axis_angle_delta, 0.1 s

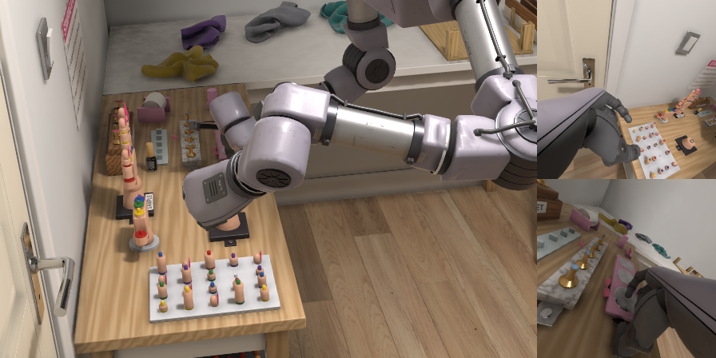R 248 -404 6, -3 -17 -98, -40 -90 17, 26, tips 15 18 108, 23 74 110, 5 43 74, -11 40 66, -27 37 59. L 441 312 310, -29 -67 -69, -96 25 16, 24, tips 15 -20 125, 23 -73 125, 5 -43 74, -11 -40 66, -27 -38 59. Base. Camera 675 1431 949, -24 -85 -47, -96 29 -5

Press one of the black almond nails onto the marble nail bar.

right position: -0.1 -0.3 0.2; rotation: -0.86 0.38 -0.33 0.1; gripper: 2.5; thumb: 0.0 0.0 0.0; index: 0.0 0.0 0.0; middle: 0.0 0.0 0.0; ring: 0.0 0.0 0.0; little: 0.0 0.0 -0.1
left position: 0.0 0.0 0.0; gripper: 2.3; thumb: 0.0 0.0 0.0; index: 0.0 0.0 0.0; middle: 0.0 0.0 -0.1; ring: 0.0 0.0 0.0; little: 0.0 0.0 0.0
base: 0.0 0.0 0.0
